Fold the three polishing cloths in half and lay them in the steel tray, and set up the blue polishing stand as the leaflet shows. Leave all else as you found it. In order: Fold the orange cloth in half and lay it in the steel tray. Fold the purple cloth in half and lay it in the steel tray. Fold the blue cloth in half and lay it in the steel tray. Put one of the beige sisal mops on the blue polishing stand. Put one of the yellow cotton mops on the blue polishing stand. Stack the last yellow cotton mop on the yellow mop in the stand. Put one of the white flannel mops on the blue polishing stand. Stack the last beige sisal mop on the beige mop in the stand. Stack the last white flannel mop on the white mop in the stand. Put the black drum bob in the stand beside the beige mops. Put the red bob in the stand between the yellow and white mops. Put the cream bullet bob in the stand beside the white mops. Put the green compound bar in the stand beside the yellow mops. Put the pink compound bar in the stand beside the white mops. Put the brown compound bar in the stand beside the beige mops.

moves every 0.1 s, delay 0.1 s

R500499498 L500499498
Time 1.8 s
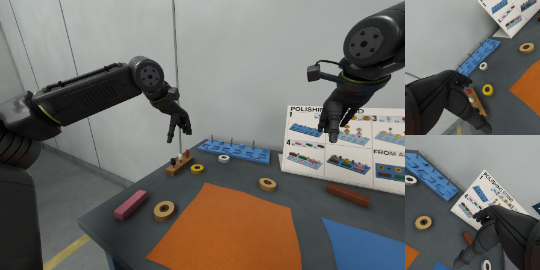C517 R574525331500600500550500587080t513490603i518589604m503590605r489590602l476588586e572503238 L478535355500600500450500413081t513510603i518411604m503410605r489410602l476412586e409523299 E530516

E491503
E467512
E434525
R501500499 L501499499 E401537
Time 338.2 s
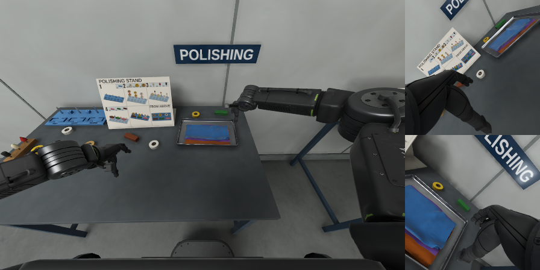C548 R537614380500600502502498600068t512499605i518580606m503579606r489580602l477580590e586548302 L422612313500600500498500400081t513510603i520411604m505410605r491466558l482468552e369557236 E500548

Rt501492499i502507499m502508500r502457463l506454484 Lr500500498
Rm501507500r502472458l505461462
Rm501504499r501490473l502481461 Ll500499499
Rt500499500l500498478
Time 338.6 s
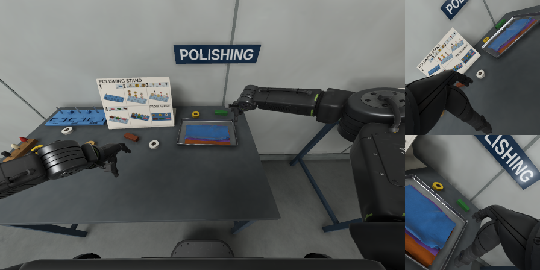C548 R537614380500600502502498600080t513491604i520589604m505588606r491534568l482534574e586548302 L422613313500600500498500400081t513510603i520411604m505410605r491466556l482468551e369557236 E500548

Rr500500498l500501493
R500500499r500500498l500501497
R500504499e497504501 L501504499e500506501
R501512499r500500498e497512501 L501512499e500514501
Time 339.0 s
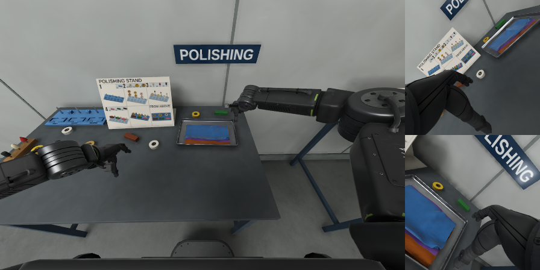C548 R537614381500600502502498600080t513490603i520589604m505590605r491533558l482533551e585548302 L422612313500600500498500400081t513510603i520411604m505410605r491466555l482467550e369557236 E500548

R501522499e498522501 L501522499e500522502
R501529499e498529501 L500529499e500526502
R501533499r500500499e498532502 L500532499e500527502
R501530499e498530501 L501530499e500527502
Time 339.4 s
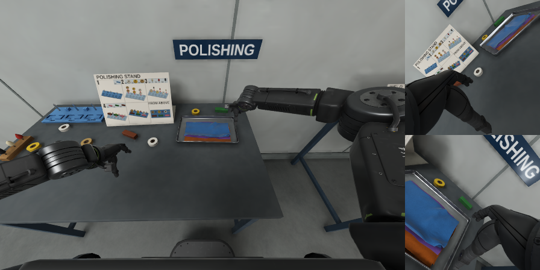C548 R537614381500600502502498600080t513490603i520589604m505590605r491533556l482533550e585546302 L422613313500600500498500400081t513510603i520411604m505410605r491466555l482467550e369555236 E500548

R500526499e498528501 L501526499e500527502
R500519498e499524500 L501519499e500526500
L501511499
hold
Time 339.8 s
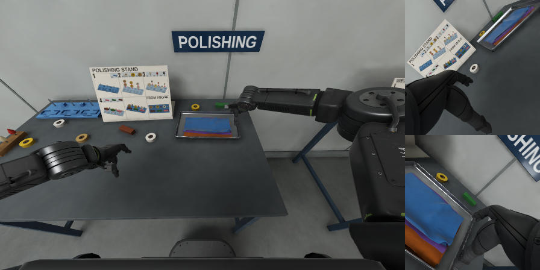C548 R537614381500600502502498600080t513490603i520589604m505590605r491533556l482533550e585546302 L422613313500600500498500400081t513510603i520411604m505410605r491466555l482467550e369555236 E500548

R501500499
hold
hold
hold
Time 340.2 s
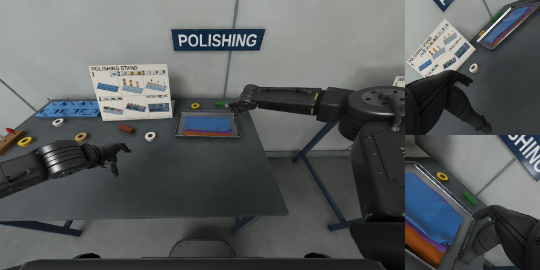C548 R537613381500600502502498600080t513490603i520589604m505590605r491533556l482533550e585547302 L422612313500600500498500400081t513510603i520411604m505410605r491466555l482467550e369556237 E500548

hold
B504505500
B512513500
B520522500
B527530501
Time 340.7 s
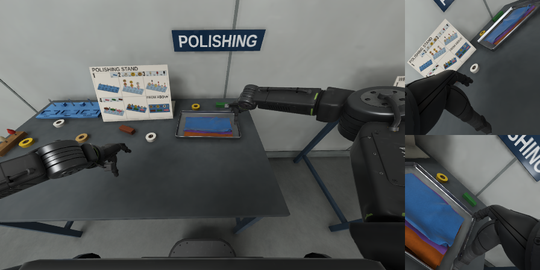C548 R536613381499600503502497600080t513490603i520589604m505590605r491533556l482533550e583547304 L422612314499600500498500400081t513510603i520411604m505410605r491466555l482467550e367556238 E500548

B534538501
B539544500
B542547500
B544549501
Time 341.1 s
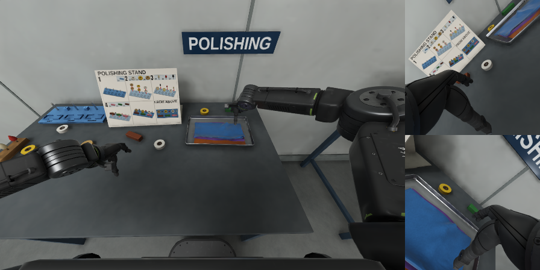C548 R537614381500600502502498600080t513490603i520589604m505590605r491533556l482533550e584547302 L422612313500600500498500400081t513510603i520411604m505410605r491466555l482467550e368556237 E500548

L500499498 B544549501
B542547500
B538543500
B533537501
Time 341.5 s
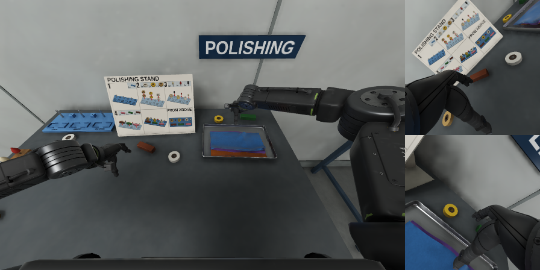C548 R537614380500600502502498600080t513490603i520589604m505590605r491533556l482533550e586547301 L423612313500600500498500400081t513510603i520411604m505410605r491466555l482467550e369556236 E500548

B527530501
B520522500
B512513500
hold
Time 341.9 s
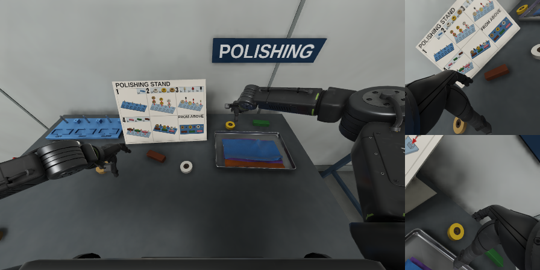C548 R537614380500600502502498600080t513490603i520589604m505590605r491533556l482533550e587547301 L423612312500600500498500400081t513510603i520411604m505410605r491466555l482467550e370556235 E500548

hold
hold
hold
hold
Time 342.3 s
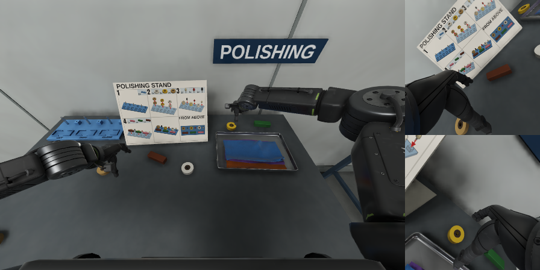C548 R537613380500600502502498600080t513490603i520589604m505590605r491533556l482533550e585547302 L422612313500600500498500400081t513510603i520411604m505410605r491466555l482467550e368556237 E500548

hold
hold
hold
R501500499t500502500i500498500m500498500 L492499493500497500500t500494501i500502500m500502500
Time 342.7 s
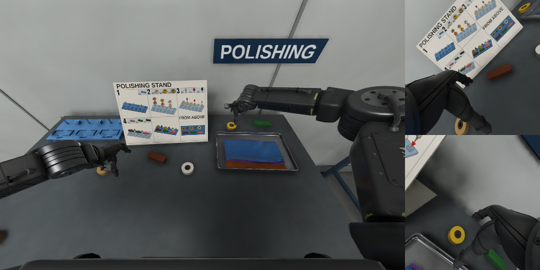C548 R537614381500600502502498600080t513490603i520589604m505590605r491533556l482533550e585547302 L422612313500600500498500400081t513510603i520411604m505410605r491466555l482467550e369556236 E500548

R501502501t500505501i500495501m500494500 L480500488500494500500t500493501i500505501m500506500
R501504502i500494501 L466501481500490500500t500494501i500506501
R501505503t500507500i500494500m500494500 L456501476500487500500m500506500
R502505503t500503500i500498500m500499500 L450501473500485500500t500494501i500503501m500502501
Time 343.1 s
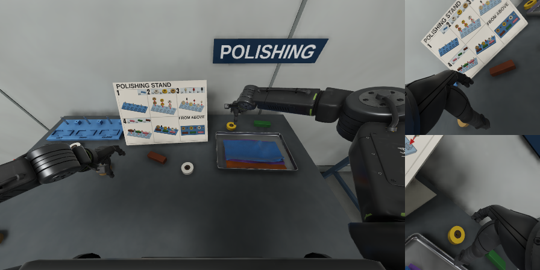C548 R537614381500600502502498600078t513494604i520584605m505585605r491533556l482533550e585547302 L417612310500600500504500400076t513504604i520416605m505415605r491466555l482467550e369558229 E500548

R502506504t500508501i500497500m500496500r500500499 L448502472500485500500t500499500i500501500m500502500e511508443
R502506504499500500500t500501500i500499500r500501500 L448502472500484501500t500501500m500501500e514509448
R502507505t500501500 L449502472500484501500
R501506504 L449501472500484501500
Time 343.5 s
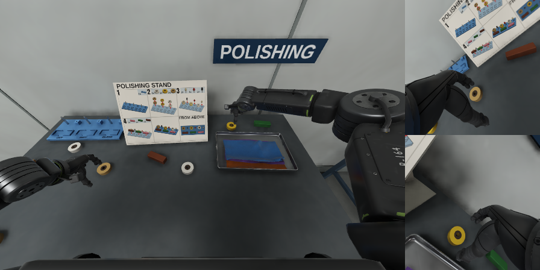C548 R537616383500600502502498600067t513500605i520580605m505581605r491534555l482533550e583549303 L399613301501600500522500402071t513502605i520418606m505418605r491466555l482467550e372560209 E500548

R501506504 L449501471500485500500
R502506504 L448502471500485500500e517500468
R502506504500501500500 L448502471500484501500e516501472
R502506504 L449502471500483501500e515503477
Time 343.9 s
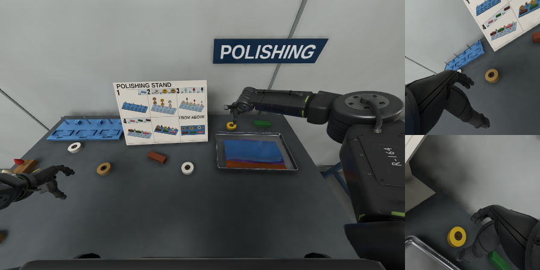C548 R537619385500600501501499600068t513499604i520580605m505580605r492534556l482533550e582551304 L381614291501600500540500408073t513503605i520418606m505418605r491466555l482467550e379561195 E500548

R502506504 L450502470500483501500e514502480
R502506504 L451504468500483500500e513501483
R502507504500500500500 L452506466500482500500e512501485
R502507504 L453508465500481501500e511503487
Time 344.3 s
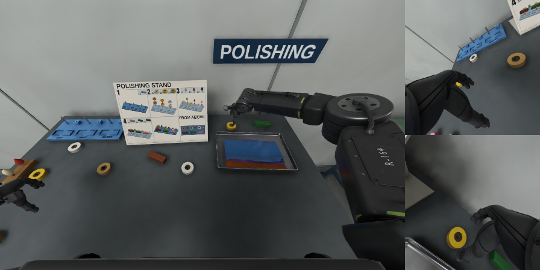C548 R538621387500600501502499600068t513499604i520580605m505580605r492534556l482533550e580553305 L363615281501600501557500418073t513503605i520418606m505418605r491466555l482467550e384561187 E500548

R501507504 L454509464499481501500e510504488
R501506503 L455509464499481501500e509506490
R501505503500500500500 L456509464500480501500e507505493
R502505502 L458508466500480501500e505505495
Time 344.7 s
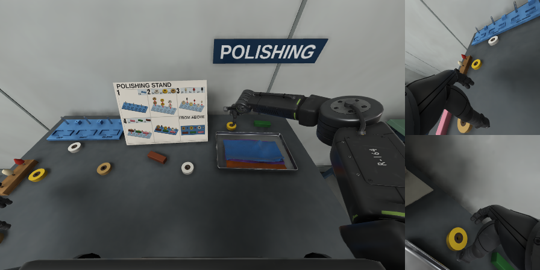C548 R538624388500600500502500600068t513499604i520580605m505580605r492534556l482533550e578555306 L347618269501600500574500433073t513503605i520418606m505418605r491466555l482467550e388563182 E500548

R502505502 L462508469500480501500
R502505501 L468510474500484500500
R501506500 L474514479500489500500
R501507500 L484518486
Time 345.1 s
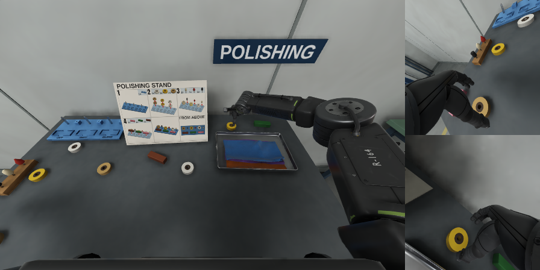C548 R538626389500600500502500600068t513499604i520580605m505580605r492534556l482533550e577556306 L333622258501600500587500451073t513503605i520418606m505418605r491466555l482467550e389564181 E500548

R501507499 L492519492
R501505499 L498514497
hold
L501501500500500501500
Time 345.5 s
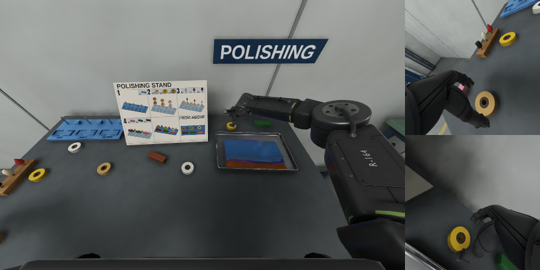C548 R538628389500600500502500600068t513499604i520580605m505580605r492534556l482533550e577558306 L329628254501600500590499456073t513503605i520418606m505418605r491466555l482467550e389566182 E500548

hold
hold
R500503499 L501502499
R501507499 L501506499
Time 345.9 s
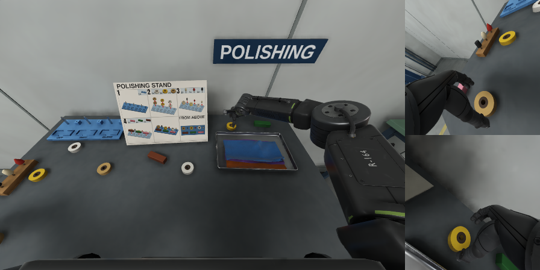C548 R538629389500600500502500600068t513499604i520580605m505580605r492534556l482533550e576558306 L329629254500600500590500456073t513503605i520418606m505418605r491466555l482467550e389566182 E500548

R501512499 L501511499
R501514499 L501514499
R501517499 L501516499e499510504
R501517499 L501517499e499510504
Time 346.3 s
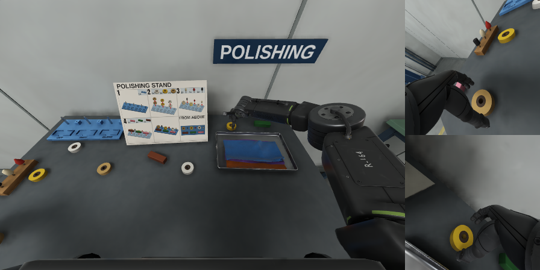C548 R538632390500600500502500600068t513499604i520580605m505580605r492534556l482533550e576560307 L329632254500600500590500456073t513503605i520418606m505418605r491466555l482467550e389567182 E500548

R501514499 L501514499e500509503
R501510499 L501509499
R501505499 L501505499
hold
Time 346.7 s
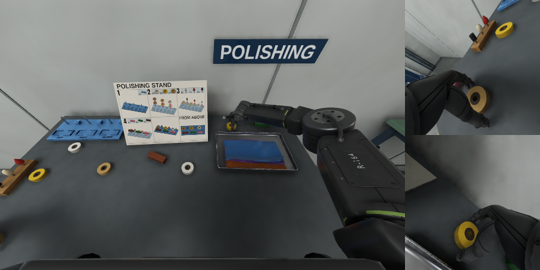C548 R538637390500600500502500600068t513499604i520580605m505580605r492534556l482533550e574563307 L329638254500600500590500456073t513503605i520418606m505418605r491466555l482467550e389570183 E500548

hold
hold
Rt500503500i500497500m500497500 Lt500498500i500502500m500503500
Rt500509500i500492500m500491500 Lt500492500i500508500m500509500
Rt500512500i500488500m500488500 Lt500489500i500511500m500512500
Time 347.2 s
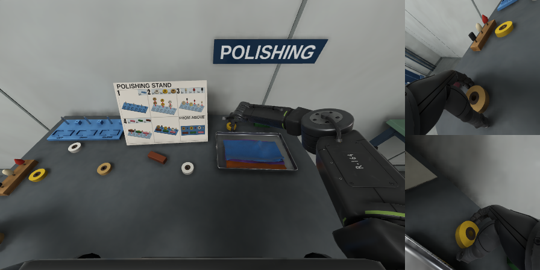C548 R538638390500600500502500600064t513501604i520578605m505578605r492534556l482533550e574564307 L329638254500600500590500456070t513502605i520420606m505420605r491466555l482467550e389571183 E500548

Rt500504500i500499500m500498500 Lt500489500i500511500m500512500
Rt500509500i500496500m500496500r500500498l501500499 Lt500491500i500504500m500505500
Rt500516499i499494500m500493499l501500498 Lt500497500i500504500m500504500
Rt501519498i499490500m500491499r500500497 Lt500497500i500501500m500502500
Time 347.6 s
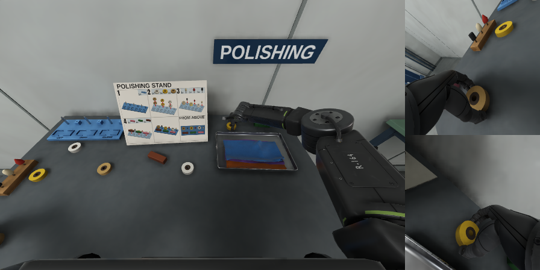C548 R538638390500600500502500600049t513510605i520571605m505571605r492534555l482533549e574564307 L329638254500600500590500456049t513492605i520430606m505430605r491466555l482467550e389571183 E500548

Rl500500498 Lt500491499i500505499m500506499r500500498l500500498
Rt501518497i499490499m500489498r500500498l500500498 Lt501483498i499508499m500508498l501500498
Rr500500498 Lt501483498m500508498r500500497
Rr500500498l501500498 Lt501481497i499510499m500511498l501500498
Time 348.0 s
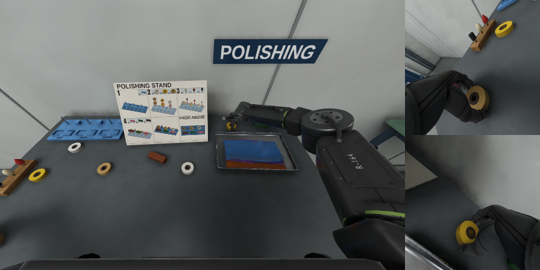C548 R538638390500600500502500600044t513512605i520569606m505569605r492534552l482533547e574564307 L329638254500600500590500456046t513491605i520432605m505432605r491466554l482467549e389571183 E500548

Lr500500498
Rt501515497i500492499m500492498r500500498l500501498 Li500510499r500500498l500500498
Rt501513498i500493499m500493499r500500498 Lt500484498i500509499m500509498r500500498l500500498
Rt501512498i500494499m500494499r500500498l500500498 Lt500486498i500507499m500508498r500500498
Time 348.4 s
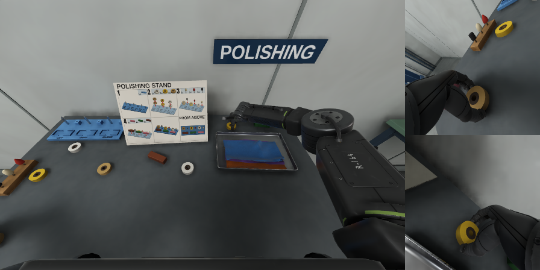C548 R538638390500600500502500600044t513512604i520568605m505569605r492534550l482534545e574564307 L329638254500600500590500456044t513489604i520433605m505433605r492466551l482467546e389571183 E500548

Rt501511499i499495500r500501498l500501498 Lt500489499i499506500m500507499r500500498l500499498
Rt501510499i499496500m500495499 Lt500490499i499505500m500506499r500499498
Lt501491499i499504500m499505499l500499498
Rr500501499 Lt501492499r500499499
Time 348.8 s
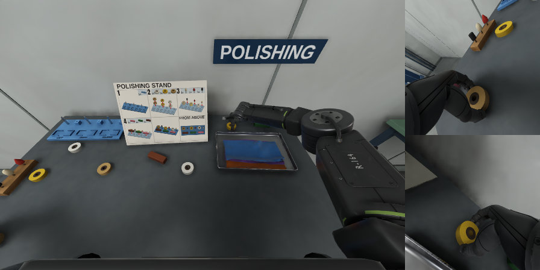C548 R538638390500600500502500600045t513511605i520569605m505569605r492535548l482535543e574564307 L329638254500600500590500456044t513490604i520433605m506433605r492466549l482466544e389571183 E500548

Rt500512498i500494499m500494499 Li500503499m500504499r500499499l500499499
hold
Rt500513498r499501500 Lt500490499i500504499m500505499r500499499
R501498499 L501497499t500488499i500505500m500506499
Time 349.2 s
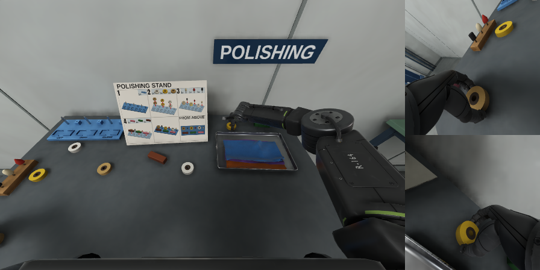C548 R538638390500600500502500600045t513511604i520569605m505569605r492536547l482535543e574564307 L329638254500600500590500456045t513491604i520432605m505433605r492465548l482465543e389571183 E500548

R501493499 L501488500r500499499
R501485499 L501477500500501500500i499506500
R501476498t501512499 L502463500500502500500
R501468498e507480499 L503453500500503500500e501481494
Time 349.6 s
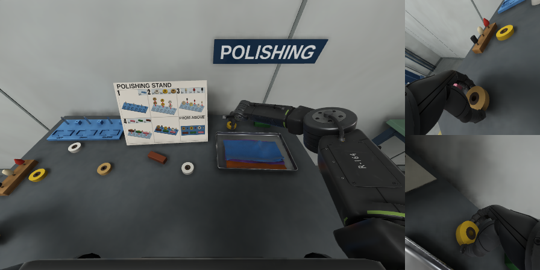C548 R538635389500600500502500600045t512511604i520569605m505569605r491536547l482535543e575563306 L329634255500600500589500455045t513490604i520433605m505433605r492464547l482465543e389569183 E500548

R501465498e507478499 L506448504500503500500e501482495
R501464498e507479499 L511449509500504500500
R500465495e507480498 L518459517500507500500t501490499i500505499
R500467493 L525471524500510500500
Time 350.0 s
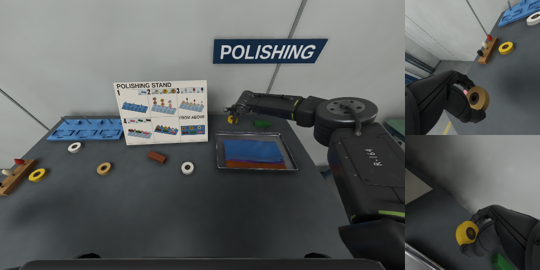C548 R538624389500600501502499600045t513511605i520568605m505569605r491536547l482535543e577556306 L331617257500600500587500451045t513490604i520433605m505433605r492464547l482465543e389563181 E500548

R500473490 L531483530500513500500
R500479488 L535491534500515500500i499504500
R501484487 L538496536500516500500e489501514
R500488486 L539498537500515500500
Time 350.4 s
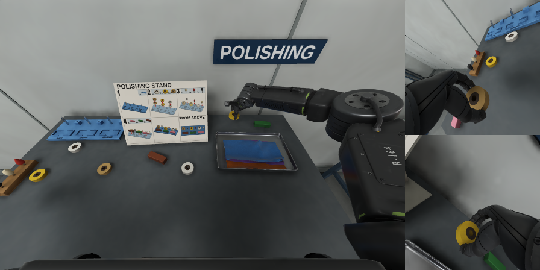C548 R538615386500600501502499600045t513511605i520568605m505569605r491536547l482535543e581550304 L341611268500600500579500439045t513491604i520433605m505433605r492464547l482465543e388560182 E500548

R500491485 L539498538501515500500t500489499
R500493483499498500500 L539498538501515499500
R500494481t502512498i499495500 L540498538501515499500
R500496478500497500500e512492492 L540498538500514499500e484501527
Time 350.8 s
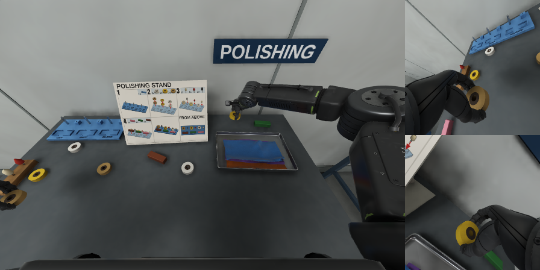C548 R538611381500600500501500600045t513511605i520568605m505569605r491536547l482535543e585547302 L354610281500600500566500425045t513491604i520433605m505433605r492464547l482465543e383559188 E500548

R499497474500497501500 L541498537500514500500e483501531
R499498469500497501500 L541497536500514500500e484502531
R499499465499497500500 L544498534501514500500
R498499464499497500500t500513499i500493500 L545498531501513500500
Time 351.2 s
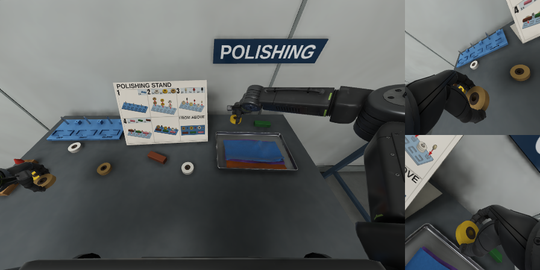C548 R537611372500600501498499600045t514512604i520569605m505569605r491536547l482535543e590545299 L368610294500600500553500415045t513491604i520433605m505433605r492464547l482465543e377560198 E500548

R498499464499497500500 L548498528501512500500
R498499465500497500500 L549499526500512500500
R499499466i500494499 L550499524500512500500
R499499467499497500500 L551499523500512499500e490498539
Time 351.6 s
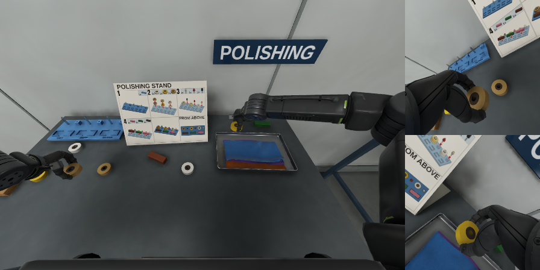C548 R536611360500600501494499600045t513511605i520569606m505569605r491536547l482535543e596544295 L384610305499600500540500408045t513491604i520433605m505433605r492464547l482465543e372559209 E500548

R499499467e512497489 L551499522500511499500e492499542
R498499468499497500500t501512498i499495500e512497489 L551499522500511499500
R498499468e511497490 L550498522500511500500
R498500468499497500500t501511498e511498490 L551499522500512500500
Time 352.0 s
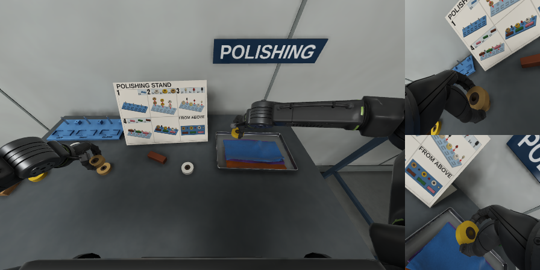C548 R536610349500600501492499600045t513512605i520569605m505569605r491536547l482535543e601543291 L401610313500600500527500404045t513491604i520433605m505433605r492464547l482465543e369558223 E500548

R499499468 L551499522501512500500
R499499467500497500500t500512498 L551499522501511500500
R499499467 L551499522501511499500
R498499468500497500500t500513499i500494500 L550499521500511499500
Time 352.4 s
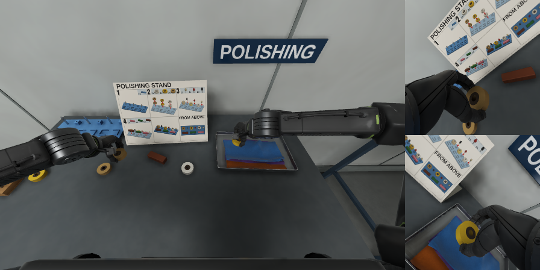C548 R535610338500600501489499599045t513512604i520569605m505569605r491536547l482535543e605543287 L419610321499600500514500401045t513491604i520433605m505433605r492464547l482465543e369555241 E500548

R498499471 L547499520500510499500
R498499474499498500500 L541499518500509500500
R499500478 L534499514501508500500
R499500483499499500500 L525499510501506500500
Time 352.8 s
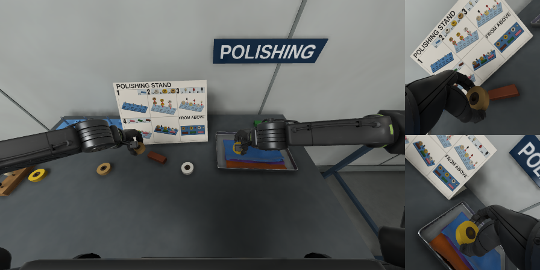C548 R534610328500600501486499599045t513512605i520569606m505569605r491536547l482535543e607544284 L434610329500600499502499400045t513491604i520433605m505433605r492464547l482465543e373554259 E500548

R500499489e501498498 L515499505
R500499495500499500500e500497499 L507499502e503497509
R500499498t501512498
hold
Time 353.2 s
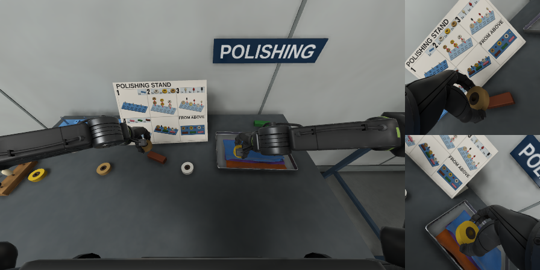C548 R534610325500600500485500599045t513512605i520569606m505569605r491536547l482535543e608543283 L439610331500600500498500400045t513491604i520433605m505433605r492464547l482465543e376553266 E500548

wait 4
R500500499
hold
hold
B500502500
R500499499 B501507501
